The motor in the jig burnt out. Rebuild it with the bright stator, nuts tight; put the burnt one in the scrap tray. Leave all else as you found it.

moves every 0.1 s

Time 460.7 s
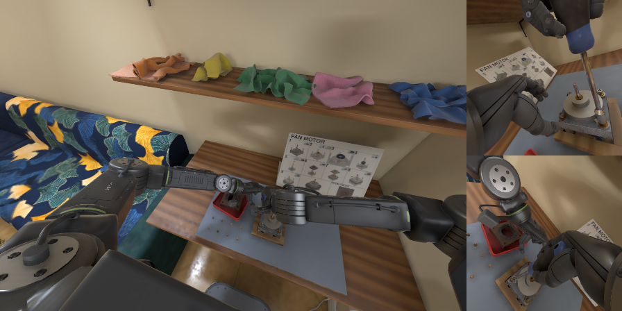C545 R526627313496600496501504600022t512520604i520554606m505555605r491536547l482535543e600570272 L526655332542589481413533464049t513492604i520430606m505430605r492466555l482467550e424590314

R500495498500471499500e514484490
R499497497500453500500e518477486
R499499497499440500500
R499499497499434501500e511462494
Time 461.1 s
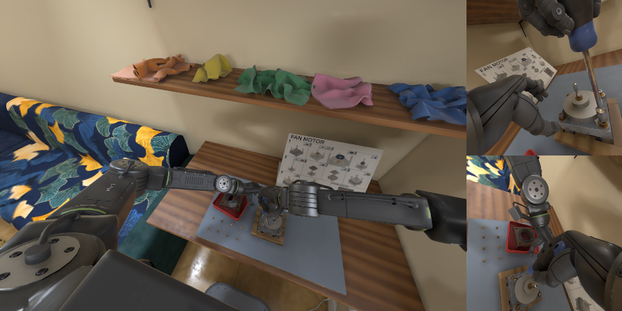C545 R525628312500600493452506587022t512520604i520554606m505555605r491536547l482535543e605565269 L526655332542589481413533464049t513492604i520430606m505430605r492466555l482467550e424591314

R500498498500434501500
R501497500501437502500
R500496501501440502500
R499497501500440502500e488507512
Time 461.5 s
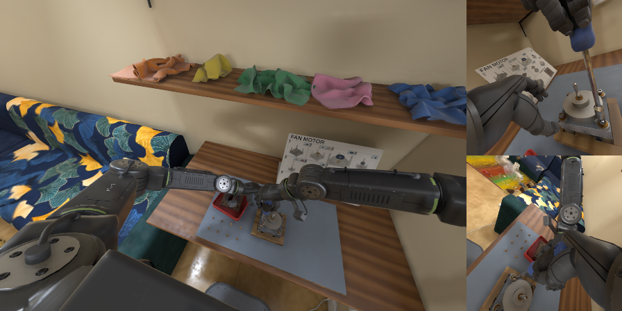C545 R526628312505600495407507535022t512520604i520554606m505555605r491536547l482535543e604555270 L526656332542589481413533464049t513492604i520430606m505430605r492466555l482467550e424591314

R499497499499435502500t502510498i499493498
R499498497499433502500
R499497497499440503500e475519520
R499498497499454502500
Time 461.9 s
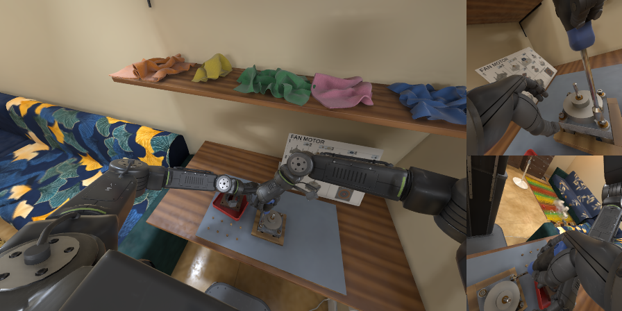C545 R526628312506600498406505467022t513520604i520554606m505555605r491536547l482535543e598561275 L526655332542589481413533463049t513492604i520430606m505430605r492466555l482467550e424590314

R499498498499473501500
hold
hold
R500499498500499500500
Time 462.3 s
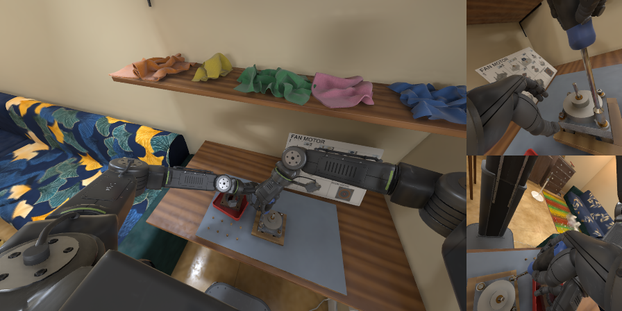C545 R526627312506600498412505452022t513520604i520554606m505555605r491536547l482535543e595562278 L526655332542589481413533464049t513492604i520430606m505430605r492466555l482467550e424590314

hold
hold
R500500499
R500502498t500510498
R500503498
